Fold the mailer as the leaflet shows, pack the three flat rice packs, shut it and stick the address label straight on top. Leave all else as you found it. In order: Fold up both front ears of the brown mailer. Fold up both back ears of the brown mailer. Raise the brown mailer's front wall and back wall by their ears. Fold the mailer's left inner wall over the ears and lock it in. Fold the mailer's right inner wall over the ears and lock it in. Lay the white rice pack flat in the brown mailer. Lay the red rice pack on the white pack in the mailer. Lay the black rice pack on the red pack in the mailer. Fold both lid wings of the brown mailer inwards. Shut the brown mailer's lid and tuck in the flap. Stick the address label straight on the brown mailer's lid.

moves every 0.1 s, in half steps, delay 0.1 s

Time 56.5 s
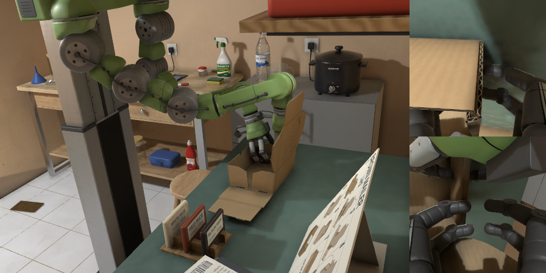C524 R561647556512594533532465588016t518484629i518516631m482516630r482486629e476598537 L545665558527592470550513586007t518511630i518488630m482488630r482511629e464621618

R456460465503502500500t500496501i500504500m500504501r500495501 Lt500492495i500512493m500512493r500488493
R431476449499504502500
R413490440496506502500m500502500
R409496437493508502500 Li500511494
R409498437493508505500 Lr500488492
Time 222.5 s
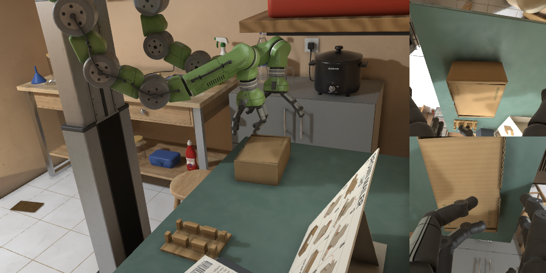C524 R534631554511599499409511540063t518488646i518567648m482570647r482497640e454587544 L558637592490597476592500461126t518597630i518401631m482401631r482599631e488586620

R482488434477512471500i500491499m500490499 Lt500489509i500512508m500512508r500488508
R483496429475512470500i500490500m500490500 Lt500489508i500511508m500511508r500489508
R484500428474510471500i500489500m500489500 Lt500489507i500512508m500512508r500488508
R482504424476510473500i500489500m500488500r500499500 Lt500490506i500513507m500512507r500488507
R482506421474512471500i500489500m500489500 Lt500491504i500513505m500513505r500487505
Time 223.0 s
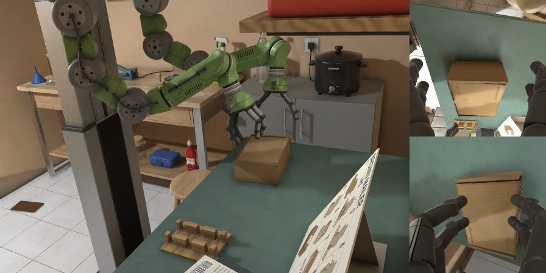C524 R530629536535591477420542542058t518478647i518553647m482553647r482479647e437596541 L558636592490597476592500461126t518579644i518419643m482419643r482581643e488586620

R480510417474512471500i500489500m500489500 Lt500493502i500512503m500512503r500488503
R479510418474510471500i500488500m500488500 Lt500494501i500510501m500510501r500490501
R477510417474510471500i500488500m500488500 L499496494503500503500t500496500i500512500m500512500r500488500
R475510416474510471500i500488500m500488500 L502494488506500505500t500495500i500512500m500511500r500489500
R474512412474512471500i500488500m500488500 L503494487508500506500t500493500i500512500m500511500r500489500
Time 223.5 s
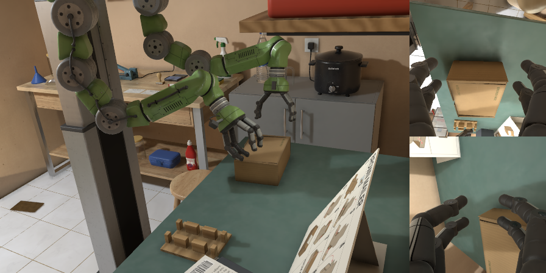C524 R526631514553572455438569537042t518478647i518536647m482536647r482478647e419602538 L558636592489597477592502461115t518568647i518438647m482438647r482562647e489586620

R472512408474510471500i500488500m500488500 L503494487508500506500t500490500i500512500m500512500r500488500
R469510405473510470500t500503499i500496499m500496499r500505499 L503494487508502506500t500491500i500512500m500512500r500488500
R464510404473510470500t500509497i500490497m500490497r500513496 L504494488508502506500t500491500i500512500m500512500r500489500
R457510404474508471500t500499500i500497500m500497500r500499500 L503496490508500506500t500491500i500512500m500512500r500488500
R453508403474508471500 L503494487508500506500t500491500i500512500m500512500r500488500
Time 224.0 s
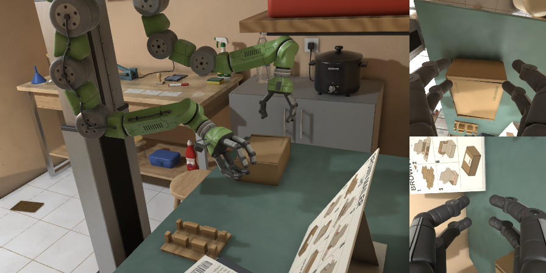C524 R519633489563545436460589524023t518483645i518522645m482523645r482485645e404605538 L559635589482597484592510461083t518555647i518456647m482455647r482545647e495582616

R445506402476506473500 L503494487509500508500t500491500i500512500m500512500r500488500
R441504404479504475500 L504494488509502508500t500490500i500512500m500512500r500488500
R435504406484502479500 L503496490508502506500t500490500i500512500m500512500r500488500
R430502408485500483500 L502496488508500506500t500490500i500512500m500512500r500488500
R427500413490498487500 L502496488508500506500t500488500i500512500m500513500r500487500
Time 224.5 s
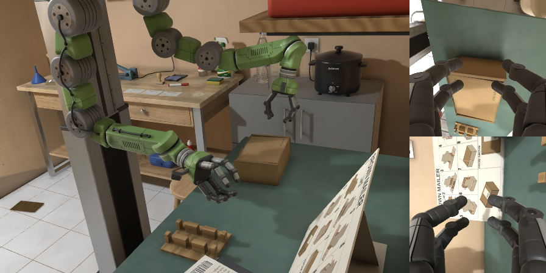C524 R505634465568519429481598508028t518478646i518522647m482522647r482478646e395606543 L560634586476597492590519462051t518540647i518473647m482472647r482528647e500577613

R427496415495496491500 L504494488508500506500t500488500i500511500m500512500r500488500
R428496421499496494500 L503494490508502506500t500487500i500505500m500506500r500494500
R434494426501496496500 L503494490506502505500t500487500i500505500m500505500r500495500
R433500428506496499500 L503496490506500505500t500490500i500501500m500501500r500498500
R429508422512498504500 L503494490508500506500t500493497i500512496m500512496r500488496
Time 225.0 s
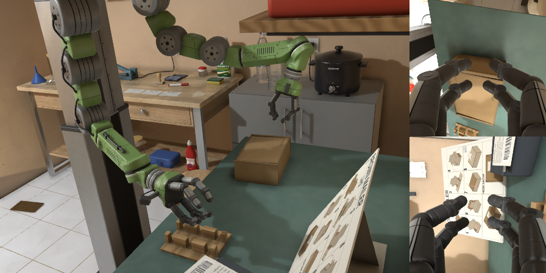C524 R489633446571513431487599505028t518478646i518522647m482522647r482478646e399606549 L561634583471596498589526462023t518523647i518484647m482484647r482516647e506573609

R429526422517498511500 L503494490509500508500t500497500i500501500m500501500r500499500
R435542424523498516500 L504494488508500506500t500495498i500506498m500506498r500494498
R453540444520498514500 L502496491507500503500t500489497i500512495m500512495r500488495
R476520473512500507500 Lt500500501i500498501m500497501r500503501
Lt500502501i500494502m500493502r500507502
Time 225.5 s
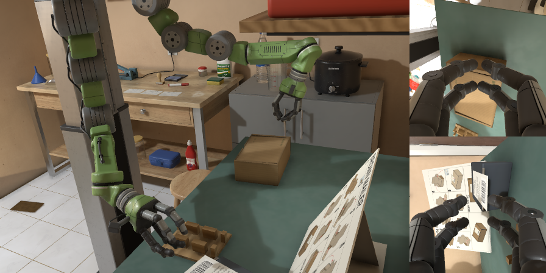C524 R472641427571530436478595520028t518478646i518522647m482522647r482478646e407605540 L563633580466594505587534465000t518510644i518495643m482494644r482506644e511567604

Lt500504502
Lm500496501
hold
R500500503
R502500504 L499498502
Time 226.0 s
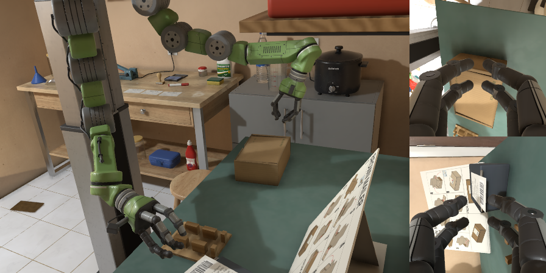C524 R472641427571530436477595520028t518478647i518522647m482522647r482478646e407605539 L562633580466594505587534465011t518514646i518487646m482486646r482514646e511567604

R502500504 L500498503
hold
hold
hold
R511520486
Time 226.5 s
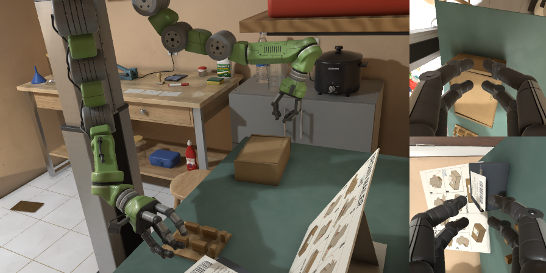C524 R473641427571531436477595521028t518478647i518522647m482522647r482478646e407605539 L563633581466594505587534465012t518514646i518487646m482486646r482514646e512567604

R525540472
R533538465
R535524466
R532510470
R529502474
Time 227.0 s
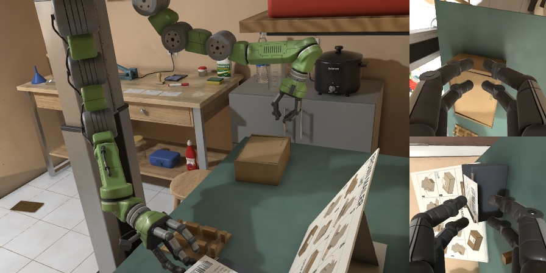C524 R480649420571530436478595520028t518478647i518522647m482522647r482478646e410606530 L563633580466594505587534465012t518514646i518487646m482486646r482514646e512567604

R517500485
hold
hold
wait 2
R497498500
hold
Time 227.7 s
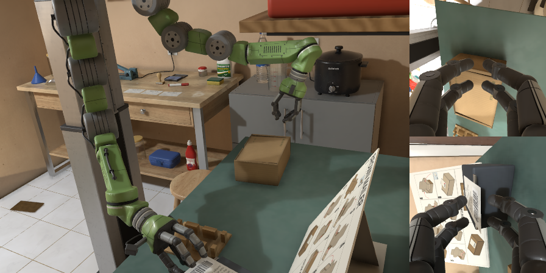C524 R483649417571531436477595521028t518478647i518522647m482522647r482478646e412605525 L563633581466594505587534465012t518514646i518487646m482486646r482514646e512567604

R497498500
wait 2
Rt500503500i500497500m500497500r500502500
Rt500505500i500495500m500495500r500505500
Ri500495500m500495500
Rt500505500i500495500m500495500r500505500
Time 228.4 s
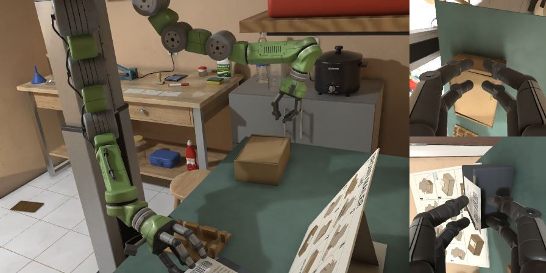C524 R483649417571531436477595521022t518481647i518519647m482519647r482481646e412605525 L563633581466594505587534465012t518514646i518487646m482486646r482514646e512567604

Rt500505500i500495500m500495500r500505500
Rt500505500i500495500m500495500r500505500
Rt500505500i500495500m500495500r500505500
Rt500505500i500494500m500494500r500505500
Rt500505500i500494500m500494500r500505500
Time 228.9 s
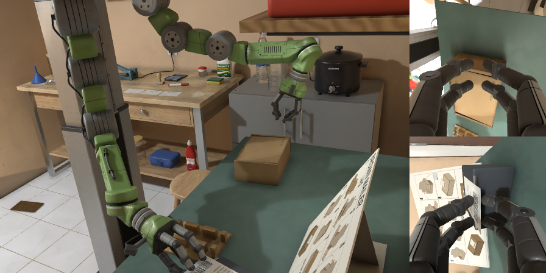C524 R483649417571531436477595521007t518489647i518512647m482513647r482487647e412605525 L563633581466594505587534465012t518514646i518487646m482486646r482514646e512567604

Rt500505500i500494500m500494500r500505500
Rt500505500i500494500m500494500r500505500
Rt500501500r500505500
Rt500506497i500491495m500491495r500508496
Rt500512493i500482490m500483490r500516491
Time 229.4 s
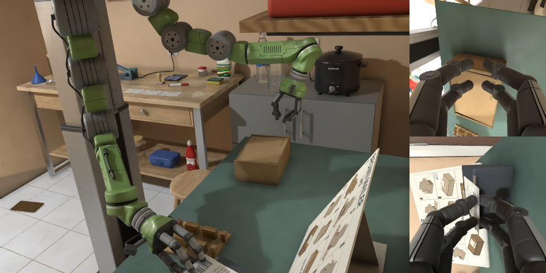C524 R483649417571531436477595521000t518493647i518507648m482507648r482492647e412605525 L563633581466594505587534465012t518514646i518487646m482486646r482514646e512567604

Rt500518490i500476485m500476485r500523486
Rt500516491m500478487
Ri500478487r500521488
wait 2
R492486507
R488470511
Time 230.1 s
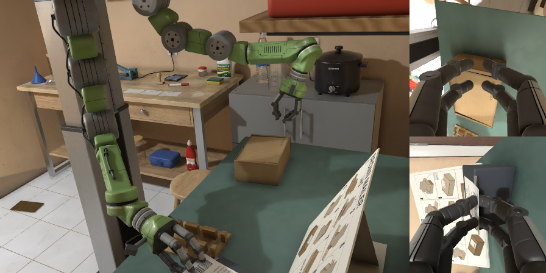C524 R483649417571530436478595520000t518494646i518505646m482505646r482494646e412605525 L563633581466594505587534465012t518514646i518487646m482486646r482514646e512567604

R482458516
R485446519
R506434533491500492500
R533426552483498486500
R552434570481496482500
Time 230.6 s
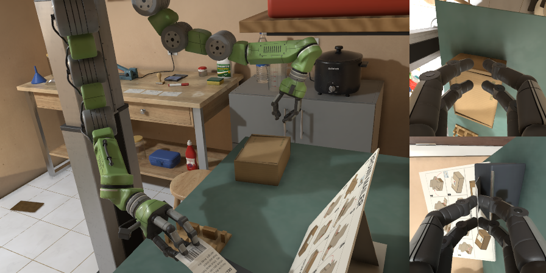C524 R481638421571528436479596519000t518494646i518505646m482505646r482494645e410604532 L563632581466594505587534465012t518514646i518487646m482486646r482514646e512567604

R561448580483494483500
R564462590487492484500
R561468593490492487500
R559478596492492491500 L496498502
R556484599493490492500
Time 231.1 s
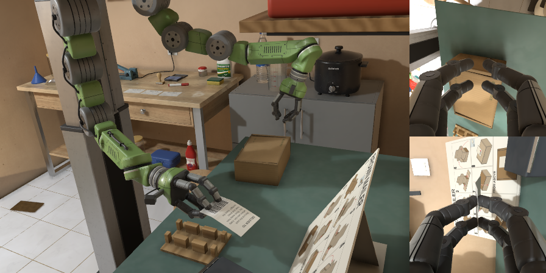C524 R496625441577511437491599506000t518494646i518505646m482505646r482494645e404605543 L563633581466594505587534465012t518514646i518487646m482486646r482514646e512567604

R555490601497490495500
R552492601498490496500
R550492604498490499500
R547494605498488499500
R544496605500490500500
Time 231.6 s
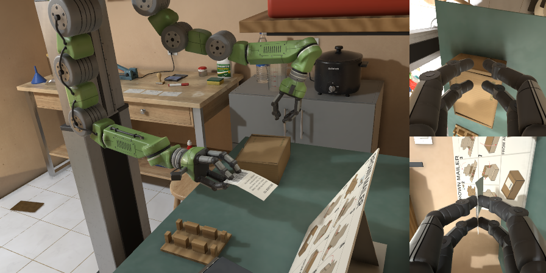C524 R510623467581506442494600502000t518494646i518505646m482505646r482494645e396606545 L563633581466594505587534465012t518514646i518487646m482486646r482514646e512567604

R541498605502490501500
R537496607502490501500
R536498609502490501500
R532498610503490503500
R529498611505488504500
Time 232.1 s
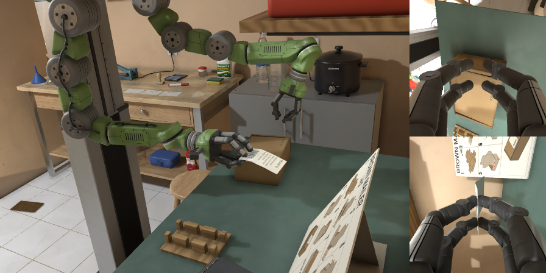C524 R521622495585507448493600502000t518494646i518505646m482505646r482494645e392605540 L563633581466594505587534465012t518514646i518487646m482486646r482514646e512567604

R523496611503488505500
R520498612505488507500
R519500613505490509500
R518504612505490509500
R518510612506488512500
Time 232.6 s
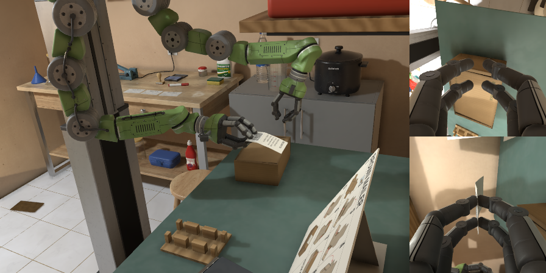C524 R528623524589514456487599505000t518494646i518505646m482505646r482494645e397605535 L563633581466594505587534465012t518514646i518487646m482486646r482514646e512567604

R517520609506488512500
R520530606507490513500
R519536595507490513500
R512524561504492511500
hold
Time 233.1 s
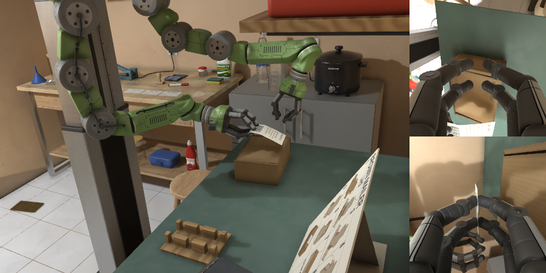C524 R532628549590524464478597508000t518494646i518505646m482505646r482494645e408606538 L563633581466594505587534465012t518514646i518487646m482486646r482514646e512567604

hold
hold
R496498499
hold
R497510500502500501500 L491500485500502500500
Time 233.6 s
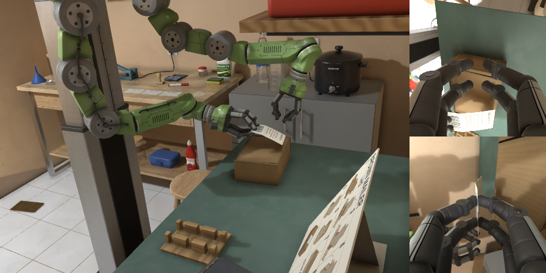C524 R533630554590528467474596509000t518494646i518505646m482505646r482494645e409605538 L563633581466594505587534465012t518514646i518487646m482486646r482514646e512567604

R497528500504500508500 L480502455501502498500
R494538501506502515500 L471502431504502498500
R493534499508502522500 L466502421506502499500
R493528499511500527500 L466502421504502498500
R494522501512500530500t500516491m500479488 L466504424504502498500
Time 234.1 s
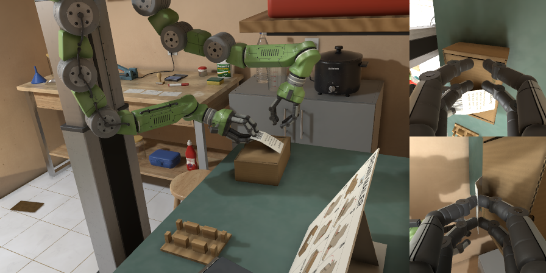C524 R533636555588535467467594512000t518494646i518505646m482505646r482494645e410605539 L559633571466594507587534464012t518514646i518487646m482486646r482514646e510568598

R493514502508500525500 L468504425504502498500
R496506502504500514500 L468506428504502498500
L474518440503502497500
L481532459
L489540481500500500500
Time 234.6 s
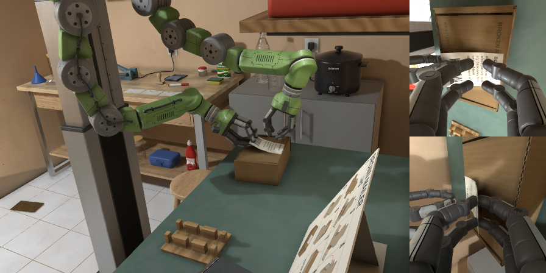C524 R532641555579553470450585518000t518495646i518505646m482505646r482494645e413605540 L551636551468594512587534464012t518514646i518487646m482486646r482514646e508567587

L497540495
L500534500
L500528500
L497522503t500502501
Lt500505502
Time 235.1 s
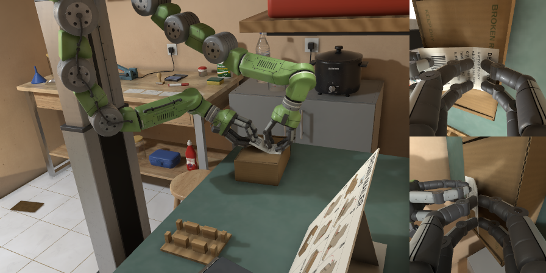C524 R532641555579553470450585518000t518495646i518505646m482505646r482494645e413604540 L550644548468594513587534464009t518511645i518486646m482486646r482513646e510564583

Lt500508503r500506502
Lt500510504r500507503
Lt500512505r500508504
Rt500508496i500488494m500489495r500511495 Lt500513506r500509504
Rt499500500i500499500m500499500r500501500 Lt500514506r500510505
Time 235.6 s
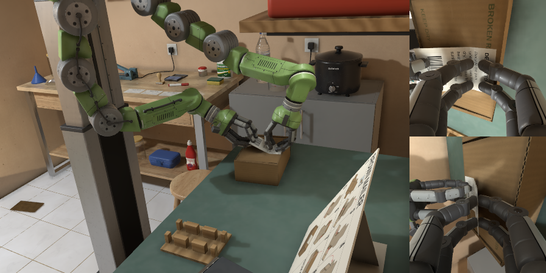C524 R532641555579553470450585518000t518495646i518505646m482505646r482494645e413605540 L551645547469594512587533464005t518508643i518486646m482486646r482509644e511564583

Rt500499500i500501500m500501500r500499500 Lt500516506r500511505
Rt500499500i500502500m500501500r500499500 Lt500517506r500512505
Rt500498499i500502499m500502499r500498499 Lt500517506r500513505
Rt500497499i500502499m500502499r500498499 Lt500518506r500513505
Rt500493500i500508499m500508499r500493500 Lt500519506r500514505
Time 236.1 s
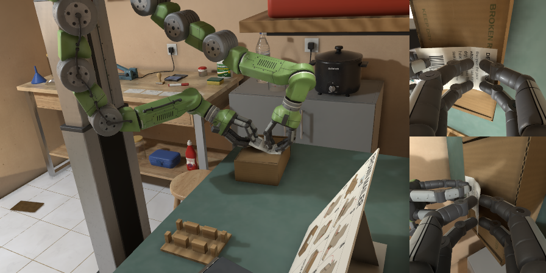C524 R532641555579553470450585518000t518492646i518508647m482508646r482492646e413605540 L551645547469594512587533464007t518509644i518486646m482486646r482510645e511564583

Rt500493501i500509500m500508501 Lt500520506r500515504
Ri500509499 Lt500521506r500515504
Rr500497501 Lt500522507r500516505
Ri500503499 Lt500523507r500516505
Rt501499500i500501499 Lr500517505
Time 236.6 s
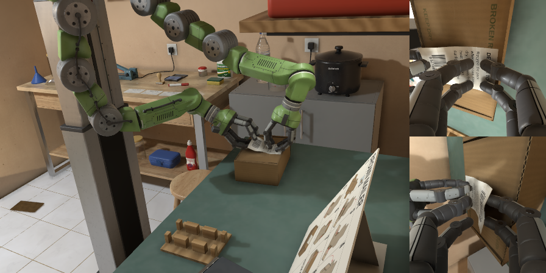C524 R532641555580553470451585518019t518485646i518519647m482516647r482485646e413605540 L551645547469594512587533464008t518510645i518486646m482486646r482512646e511563583

Ri500499500 L493518505t500523506
Ri500498500 Lt500523506r500517505
R490500502i500497500 Lt500524506
R479500506i500497499 Lr500518505
R468502510i500497499
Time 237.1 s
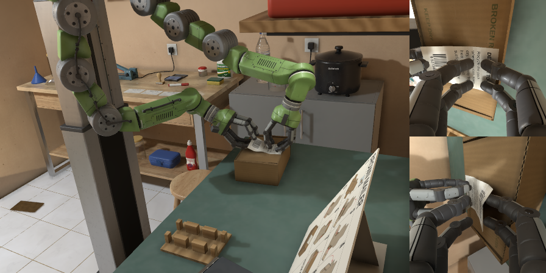C524 R531641555580552470451585518019t519484646i518519647m482516647r482484647e413605540 L551645547469594512587533464009t518511645i518486646m482486646r482512646e511563583

R459502513i500497498 Lr500519505
R457496514 Lr500520505
R462494513i500499500 Lt500524506
R466490501502500504500
R469484478506500512500
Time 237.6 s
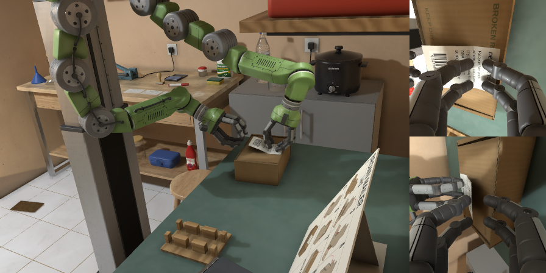C524 R521640559580553470450585518016t519484646i518516646m482516647r482484647e407605537 L550644547469594512587533464011t519513646i518486646m482486646r482514647e511563583

R479482447509502520500 Lt500522505
R495488417511502527500
R509494397510502532500 Lt500521505
R514494390512502533500e525498517
R514494393512502533500e543502514 L496522505498502496500
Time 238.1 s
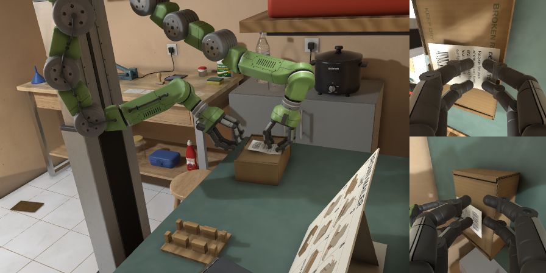C524 R517637541566570475434571525016t519484646i518516646m482516647r482484647e402603536 L550644547469594512587533464011t519513646i518486646m482486646r482514646e511563583

R513496398510502532500e556500507 L492524507494502485500t500520505e447588534
R514496400510504532500e568492498 L488522508489502476500r500519505e425612545
R512496399510504532500 L487522510487502472500
R511494406510502529500 L487524510488502470500
R507498441505502519500 L488524508488500470500t500517505
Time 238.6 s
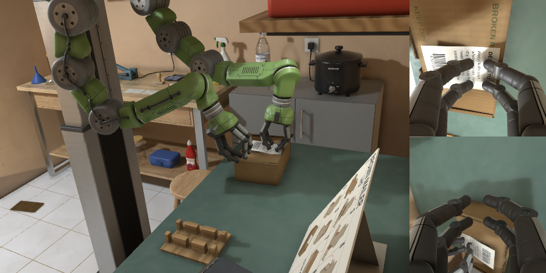C524 R519636515544588483419548533016t519484646i518516646m482516647r482484647e417602537 L549645548488599504592513462013t519516646i518486646m482486646r482515647e498581590

R505500478 L491524508490500474500t500515504r500515504
R503502500499500502500 L495522506494500485500t500499500i500504498m500505498r500498499
L498522506t500492497i500509496m500510496r500488496
R503502500 Lt500487496i500513495m500514495r500483494
Lt500487495i500514494m500514494r500482492
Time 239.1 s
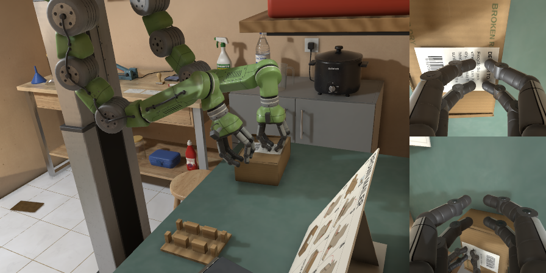C524 R520636510539591484416543534016t519484646i518516646m482516647r482484647e423600535 L549645548505600497592494462011t519517646i518490645m482490645r482515646e486592597

Rt500496500i500505500m500504500r500495500 L491508508i500509496m500509496r500488495
Rt500490500i500510500m500510500r500490500 L483484512t500504503i500488505m500491504r500507503
Rt500485500i500515500m500515500r500485500 L473466514i500488505r500508503
Rt500483500i500518500m500518500r500482500 L457466519
Rt500483500i500519500m500519500r500481500 L441490525m500496501
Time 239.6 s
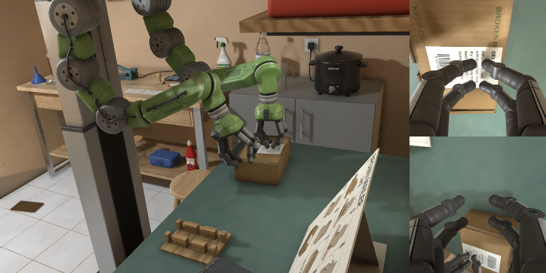C524 R520636510539591484416542534038t519472646i518526647m482526647r482474647e422600535 L546642549504600498592496462009t519513646i518489646m482488646r482512646e485592598

Rt500482500i500519500m500519500r500481500 L451506522
Rt500482500i500519500m500519500r500481500
Rt500482500i500519500m500519500r500481500
Rt500483500i500519500m500519500r500481500 L500500500
Rt500482500i500519499m500519499r500481499
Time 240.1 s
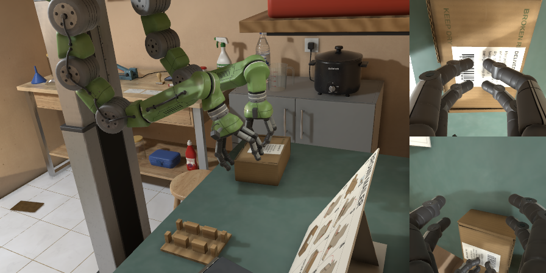C524 R520636510539591484416542534094t519444647i518555647m482555647r482445647e422600535 L539642552504600498592496462012t519514647i518486647m482486647r482514646e479595603

Rt500485500i500516499m500516499r500484499
hold
Ri500505500 L496500502
Rt500498500 L489518504
L481538508
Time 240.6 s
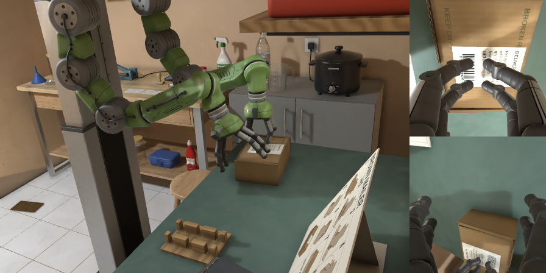C524 R520636510539591484416543534126t519427647i518574646m482574646r482426646e422600535 L538642552503600498592496462012t519514647i518486647m482486647r482514646e479595603

L481536508
R499500502
L492520504
Li500498501m500498501
Lt500499500m500497501
Lt500498500i500497501
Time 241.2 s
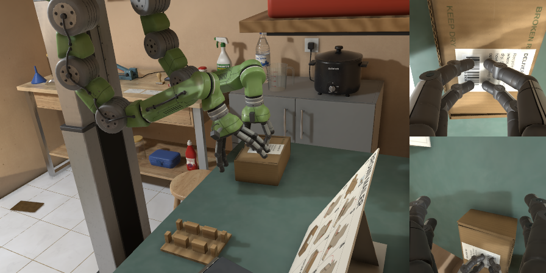C524 R520636510539590484416543534126t519425647i518574646m482574646r482426646e423600535 L537646553505600498592494462012t519515647i518487646m482488646r482514646e477597604

hold
Lm500496502r500500501
R503500500 Li500497502
hold
Lt499499500m500496502
Li500497502
hold
L491508505t500504500i500491502m500490502r500506501
L491484505t500511500i500484502m500483502r500513501
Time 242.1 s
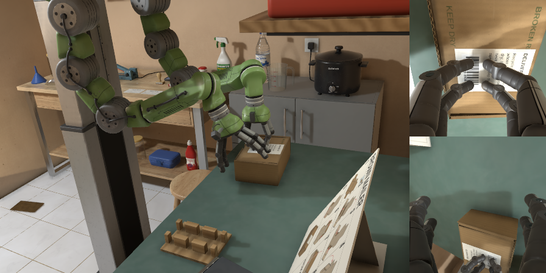C524 R520636510539591484416543534126t519425647i518574646m482574646r482426646e423600535 L537646553505600498592495462011t518514647i518487646m482487646r482514646e477597604

L494456511t500518500i500475501m500475501r500520500
L502434522499500502500t500518500i500477499m500478499r500521499
L509438543496500502500t500517500i500484499m500484499r500518499
L516456567492500504500t500516500i500487499m500487499r500516500
L522470584491500505500t500517500i500486500m500487500r500516500
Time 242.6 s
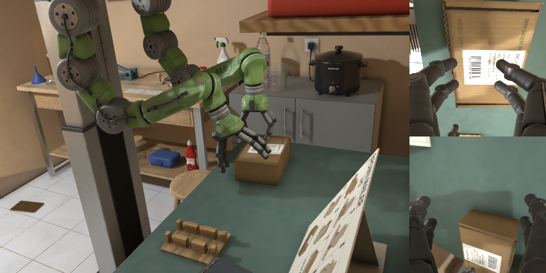C524 R520636510539591484416542534126t519425647i518574646m482574646r482426646e423600535 L537636558503600497592496462058t518535647i518461647m482461647r482537647e477595606

R499500502 L527478594491500505500t500518500i500484500m500484500r500517500
L528480592492500504500t500518500i500482500m500482500r500518500
L527480591492500504500t500518500i500482500m500482500r500518500
Re501502498 L527478591492500504500t500515500i500482499m500482499r500518499e506472533
L527478591491500505500t500515498i500482496m500482496r500518496
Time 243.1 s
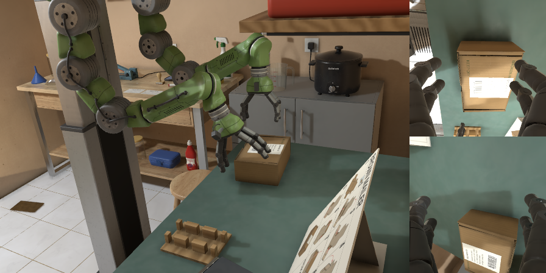C524 R520636510539591484416542534126t519425647i518574646m482574646r482426646e423600535 L544629580499599488593496462109t518563647i518438647m482437647r482562647e477594615

L520480578492500504500t500517493i500482492m500482492r500518492
L510490544t500518490i500482489m500482489r500518489
L502496514t501518487i500481487m500481487r500520487
Lt501517487i500482488m500482488r500519488
Lt500513489
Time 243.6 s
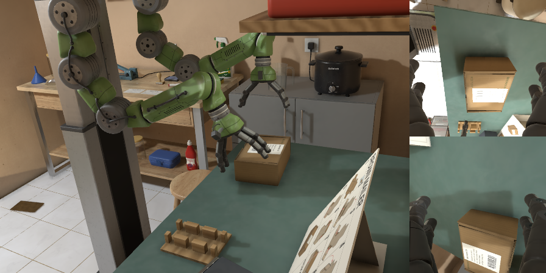C524 R520636510539591484416542534126t519425647i518574646m482574646r482426646e423600535 L548626595497598482593496462126t518589637i518411637m482410637r482590637e479590621

Lt500507494
hold
L498498499i500499499m500499499
hold
hold
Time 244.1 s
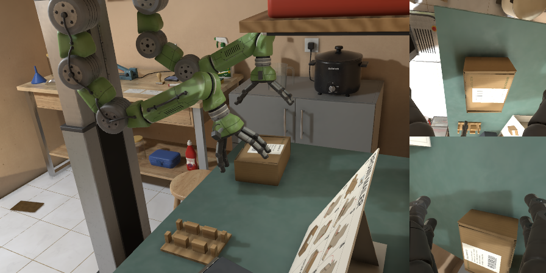C524 R520636510539591484416542534126t519425647i518574646m482574646r482426646e423600535 L548626595497598483593496463126t518602627i518399629m482398629r482603629e479590621

hold
R484474495e503502500 Le497488500
R472448490
R466432488
R464434487
R466434485
